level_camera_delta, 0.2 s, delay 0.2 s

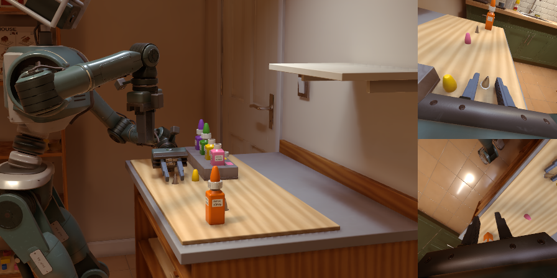R -161 257 1427, 0 100 0, 37 0 93, 33. L -105 427 1686, 22 42 -88, -97 1 -24, 36. Base. Camera 1320, 0 18 98, 100 0 0

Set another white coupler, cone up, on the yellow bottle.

L500474502501500501504 B500500500
